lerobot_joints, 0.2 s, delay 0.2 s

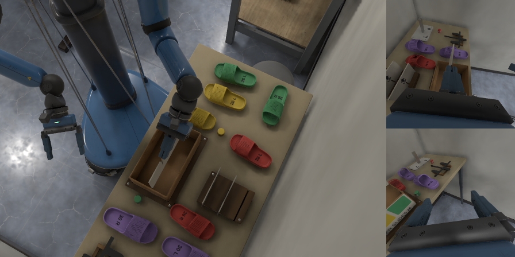R joints -43 -48 129 -63 -57 -97, 316 -224 145, 85 -22 -47, -26 -97 0, 94. L joints -2 -11 125 40 -74 133, 468 67 214, 53 -63 -57, -77 -63 -2, 2. Torso joints 745. Base. Camera 779 24 1367, -29 13 -95, 41 91 0
{"right_j1.pos": -42.6, "right_j2.pos": -48.1, "right_j3.pos": 128.7, "right_j4.pos": -62.6, "right_j5.pos": -56.8, "right_j6.pos": -97.0, "right_grip.pos": 100, "left_j1.pos": -1.8, "left_j2.pos": -11.4, "left_j3.pos": 125.3, "left_j4.pos": 39.6, "left_j5.pos": -74.1, "left_j6.pos": 133.3, "left_grip.pos": 2, "t1.pos": 744.6, "forward.pos": 0.0, "left.pos": 0.0, "turn_left.pos": 0.0}

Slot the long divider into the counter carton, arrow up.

{"right_j1.pos": -42.5, "right_j2.pos": -48.2, "right_j3.pos": 128.7, "right_j4.pos": -62.6, "right_j5.pos": -56.8, "right_j6.pos": -97.0, "right_grip.pos": 100, "left_j1.pos": -3.3, "left_j2.pos": -12.7, "left_j3.pos": 125.9, "left_j4.pos": 39.1, "left_j5.pos": -74.2, "left_j6.pos": 134.7, "left_grip.pos": 0, "t1.pos": 744.6, "forward.pos": -0.2, "left.pos": -0.1, "turn_left.pos": 0.0}
